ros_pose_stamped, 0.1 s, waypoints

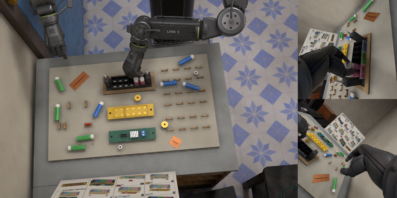R 367 -420 209, 25 4 -97, 96 15 25, 14, tips 13 21 105, 13 58 105, 5 37 63, -8 34 55, -18 33 50. L 414 -187 81, 21 17 -96, -71 71 -2, 12, tips 13 -22 105, 13 -55 106, 6 -38 53, -8 -36 47, -18 -35 43. Base. Camera 960 -101 1364, -32 -3 -95, 7 100 -6
right_pose: {position: {x: 0.3671, y: -0.4196, z: 0.2092}, orientation: {x: 0.644, y: 0.754, z: 0.097, w: 0.084}}
right_gripper: {position: 0.0135}
right_thumb: {thumb_x: 0.0126, thumb_y: 0.0211, thumb_z: 0.1045}
right_index: {index_x: 0.0126, index_y: 0.0576, index_z: 0.1050}
right_middle: {middle_x: 0.0051, middle_y: 0.0369, middle_z: 0.0627}
right_ring: {ring_x: -0.0081, ring_y: 0.0340, ring_z: 0.0554}
right_little: {little_x: -0.0181, little_y: 0.0330, little_z: 0.0501}
left_pose: {position: {x: 0.4145, y: -0.1868, z: 0.0805}, orientation: {x: -0.379, y: 0.915, z: 0.041, w: 0.130}}
left_gripper: {position: 0.0119}
left_thumb: {thumb_x: 0.0133, thumb_y: -0.0220, thumb_z: 0.1048}
left_index: {index_x: 0.0129, index_y: -0.0550, index_z: 0.1057}
left_middle: {middle_x: 0.0058, middle_y: -0.0379, middle_z: 0.0526}
left_ring: {ring_x: -0.0082, ring_y: -0.0361, ring_z: 0.0472}
left_little: {little_x: -0.0181, little_y: -0.0354, little_z: 0.0430}
base: {forward: 0.0000, left: 0.0000, turn_left: 0.000}

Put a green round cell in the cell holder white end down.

right_pose: {position: {x: 0.3940, y: -0.4182, z: 0.1975}, orientation: {x: 0.642, y: 0.749, z: 0.110, w: 0.120}}
right_gripper: {position: 0.0129}
right_thumb: {thumb_x: 0.0127, thumb_y: 0.0209, thumb_z: 0.1048}
right_index: {index_x: 0.0126, index_y: 0.0569, index_z: 0.1050}
right_middle: {middle_x: 0.0057, middle_y: 0.0368, middle_z: 0.0611}
right_ring: {ring_x: -0.0081, ring_y: 0.0340, ring_z: 0.0552}
right_little: {little_x: -0.0181, little_y: 0.0331, little_z: 0.0498}
left_pose: {position: {x: 0.4178, y: -0.1820, z: 0.1117}, orientation: {x: -0.383, y: 0.913, z: 0.043, w: 0.136}}
left_gripper: {position: 0.0120}
left_thumb: {thumb_x: 0.0133, thumb_y: -0.0221, thumb_z: 0.1048}
left_index: {index_x: 0.0129, index_y: -0.0560, index_z: 0.1057}
left_middle: {middle_x: 0.0058, middle_y: -0.0369, middle_z: 0.0566}
left_ring: {ring_x: -0.0082, ring_y: -0.0351, ring_z: 0.0502}
left_little: {little_x: -0.0181, little_y: -0.0354, little_z: 0.0450}
base: {forward: 0.0000, left: -0.0003, turn_left: 0.000}
